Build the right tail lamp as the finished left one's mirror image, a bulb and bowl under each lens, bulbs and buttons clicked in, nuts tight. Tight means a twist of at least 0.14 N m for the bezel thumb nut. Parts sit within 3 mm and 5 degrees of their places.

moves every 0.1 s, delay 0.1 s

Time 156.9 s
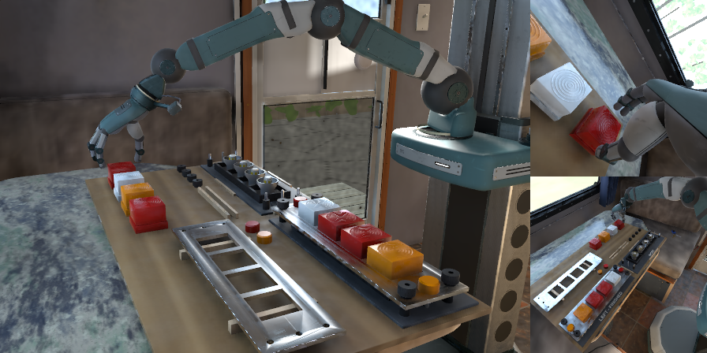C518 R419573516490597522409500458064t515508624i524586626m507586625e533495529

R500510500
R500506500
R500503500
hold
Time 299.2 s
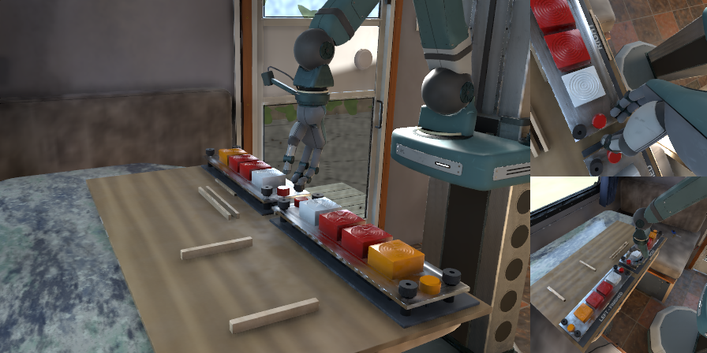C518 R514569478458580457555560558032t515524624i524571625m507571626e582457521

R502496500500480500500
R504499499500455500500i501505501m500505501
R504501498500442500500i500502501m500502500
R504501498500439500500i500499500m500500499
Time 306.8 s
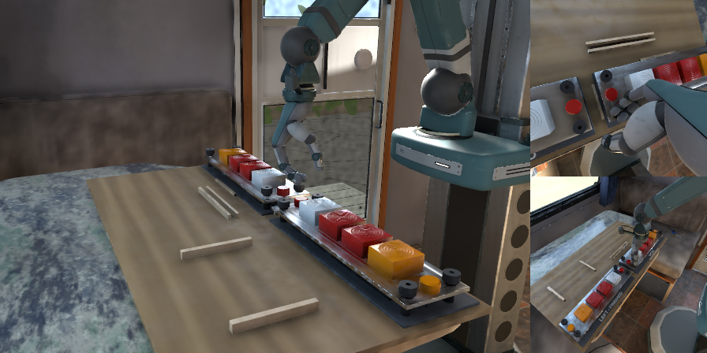C518 R522568480553580472429560537033t515523624i524572626m506571626e580457522

R500500505500440500500
R500500505500439500500
R499500505500439500500
R498500504500440500500
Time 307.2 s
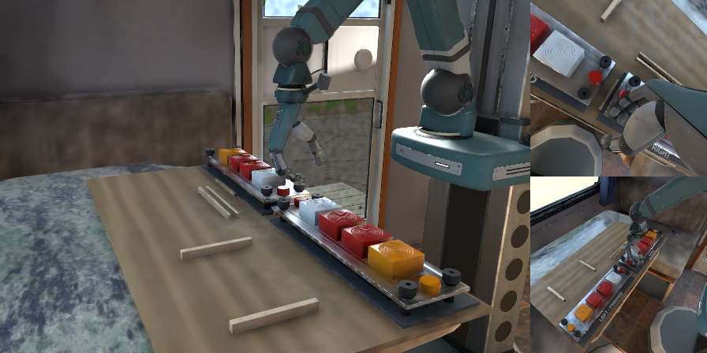C518 R523568483558580516423560479032t515523624i524570625m506571626e577459520

R497500503500440500500
R496500502500440500500
R495500502500440500500
R496500502500440500500
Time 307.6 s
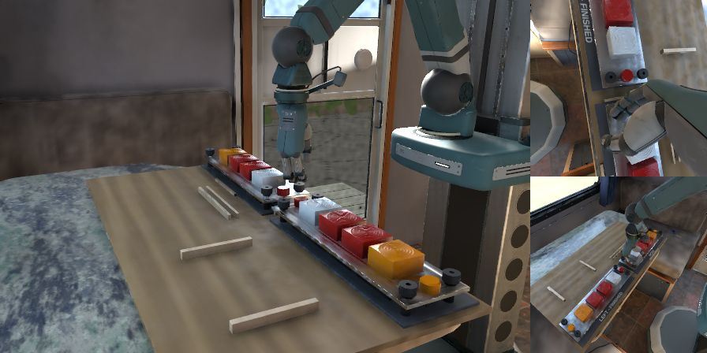C518 R519568486520580557473560425032t515523624i524570625m506571626e576460518

R496500501500439500500
R495500499500440500500
R495500498500440500500
R496500497500440500500
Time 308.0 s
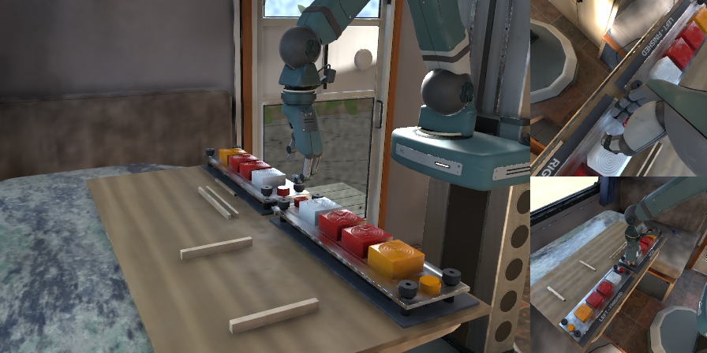C518 R516568486470580552539560430032t515523624i524570625m506571626e577459518

R497500497500440500500
R498500496500440500500
R498500495500440500500
R500500495500440500500
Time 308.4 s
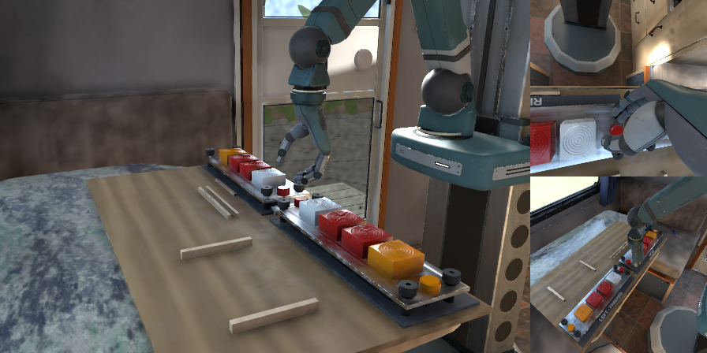C518 R513568483442580518576560476032t515523624i524570625m506571626e580458519

R500500496500443500500
R500500497500463500500
R500500499500485500500
hold
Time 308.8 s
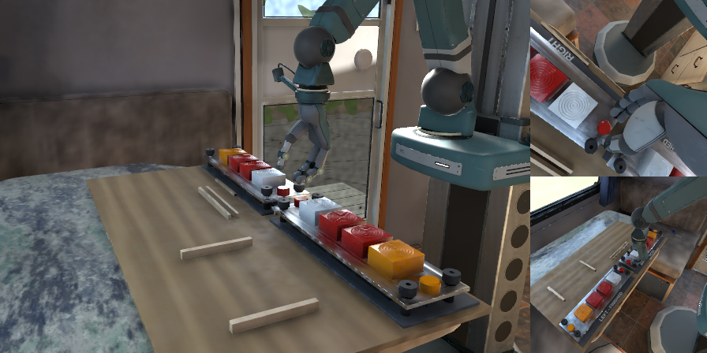C518 R514568480445580474572560534032t515523624i524570625m506571626e582457520

R500500500
R500501500
R500506499
R499510500500504500500
R499508502500524500500
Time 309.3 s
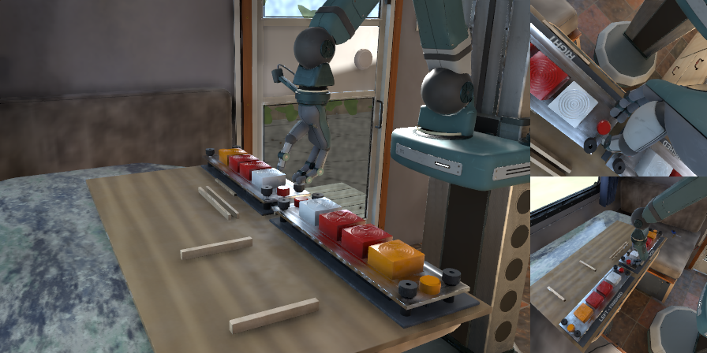C518 R514569480445580474572560534032t515523624i524570625m506571626e582457520

R498505504500546500500
R498505505500558500500i500503501
R498504505500561500500i500504501m500504501
R500504505500561500500i500505501m500505501
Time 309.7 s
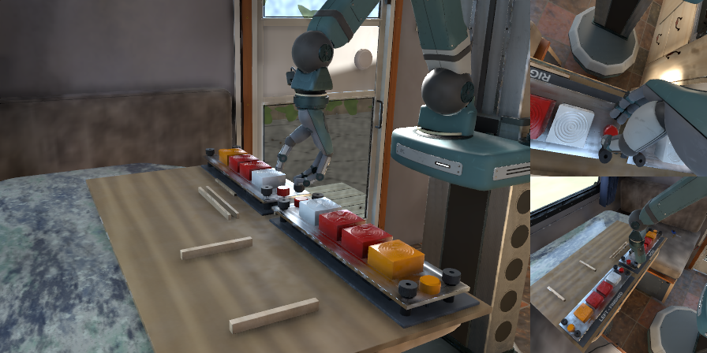C518 R514570482440580505580560494029t515523624i524567625m506567624e580458518

R501504505500561500500i501506501m500506502
R502504505500561500500i501506501
R503504505500561500500i501507501m501507502
R504504504500561500500i501507501m501507502
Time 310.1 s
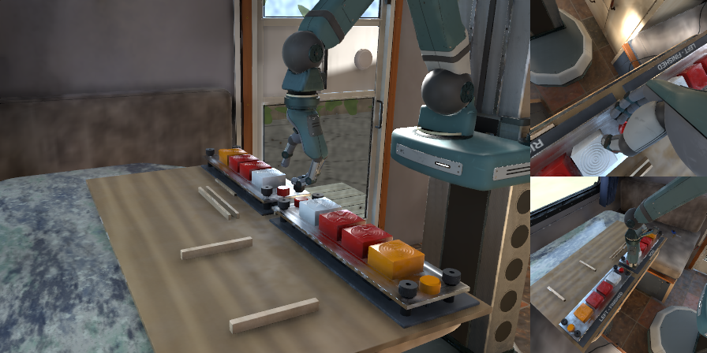C518 R515570485465580549548560436029t515524624i523567625m506568624e577460517

R505505503500561500500i501508501m501507502
R506505501500561500500m501507502
R506505500500561500500m500508503
R506505499500560499500i501509502
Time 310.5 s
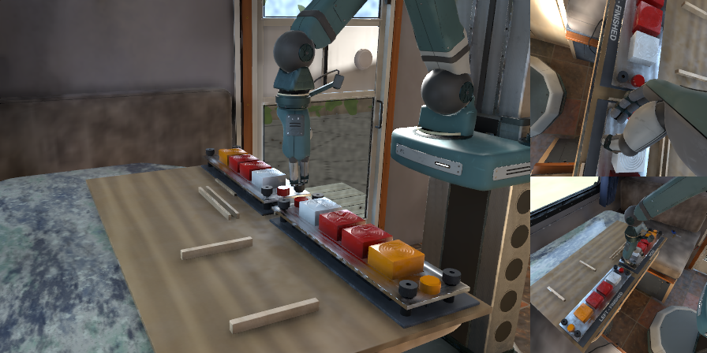C518 R519570486513580558482560422030t515524624i523568625m506568624e575460518

R506505498500560499500m500509503
R505505497500561499500i502510502m501509503
R504505496500561499500m501510503
R503505495500561499500
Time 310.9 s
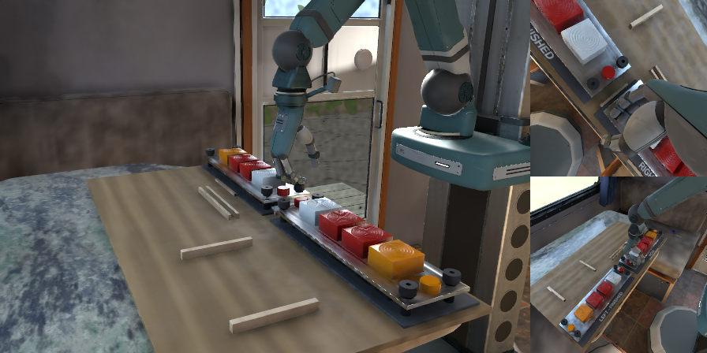C518 R522570484552581528429559462030t515524624i523568625m506569625e576459520

R502505494500561498500i502510501
R500505494500560498500i502511501
R499506494500560499500m501510502
R498506495500561499500
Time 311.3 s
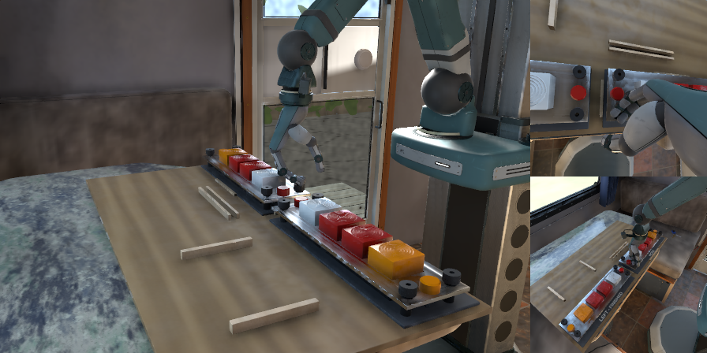C518 R522570480556580479425560528031t515524624i523569625m506569625e578458522

R497506495500561499500i503511502m501511503
R496506496500561499500
R495506496500561499500
R494506498500560499500
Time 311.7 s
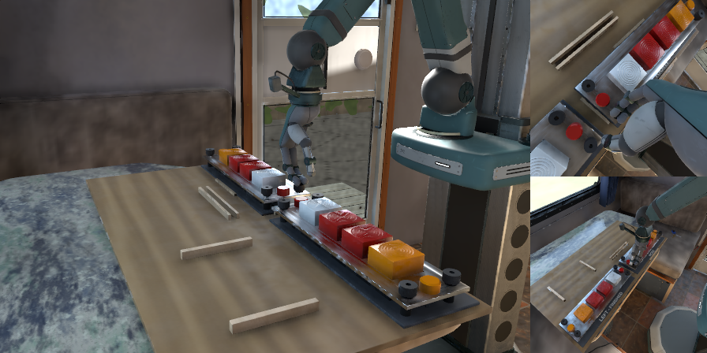C518 R520570477520580443472560575031t515524624i524569625m507570625e581457522

R494506499500561499500i502511501
R494506500500561500500
R495506501500557500500m500511502
R497501502500537500500i502511501
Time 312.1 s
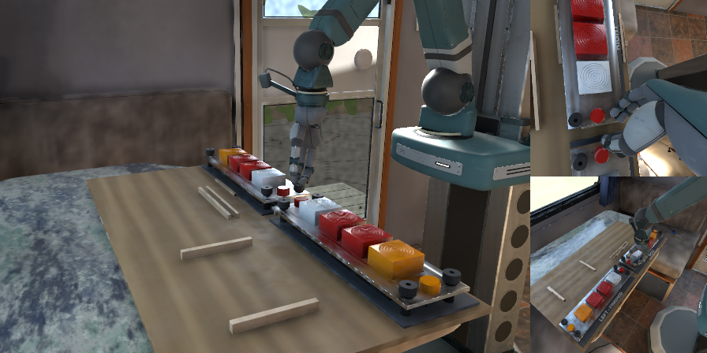C518 R516570477471580447538560570032t515524624i524570625m507570626e582457521

R499496501500512500500m500510502
R502496500500479500500
R504499499500455500500m500505501
R504501498500442500500i500502500m500501500
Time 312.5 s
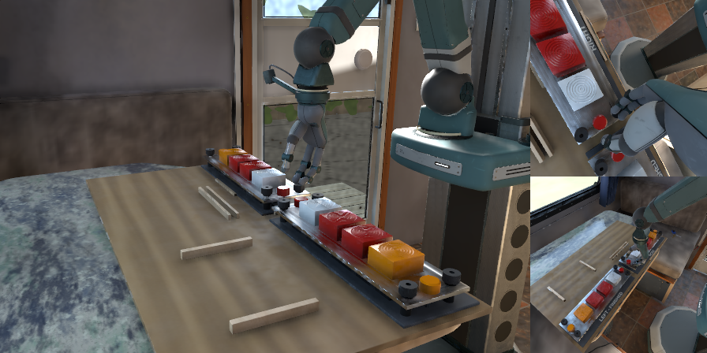C518 R515568478461580454552560561039t515523624i525577626m507578627e583457521

R504501499500439500500i499500500m500499500
R504501499500439500500i499498500m500497500
R505501500500439500500i499497500m500495499
R505501501500439501500i500496500m500494499
